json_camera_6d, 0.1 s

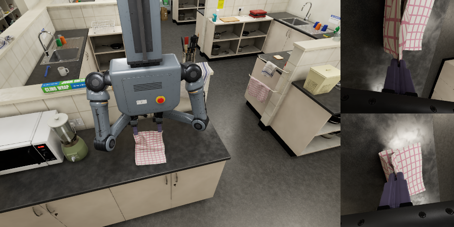R -81 130 1414, 5 93 37, 12 36 -92, 3. L -262 149 1399, 5 93 37, 12 37 -92, 3. Base. Camera 2139, 0 -73 -68
{"right": {"position": [-0.081, 0.130, 1.414], "rotation": [0.991, -0.094, 0.094, 0.121, 0.363, -0.924], "gripper": 0.003}, "left": {"position": [-0.262, 0.149, 1.399], "rotation": [0.991, -0.092, 0.093, 0.120, 0.365, -0.923], "gripper": 0.003}, "base": [0.000, 0.000, 0.000]}

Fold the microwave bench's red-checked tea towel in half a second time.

{"right": {"position": [-0.084, 0.117, 1.437], "rotation": [0.991, -0.093, 0.094, 0.122, 0.364, -0.923], "gripper": 0.000}, "left": {"position": [-0.265, 0.137, 1.422], "rotation": [0.991, -0.092, 0.092, 0.120, 0.366, -0.923], "gripper": 0.005}, "base": [0.000, 0.000, 0.000]}
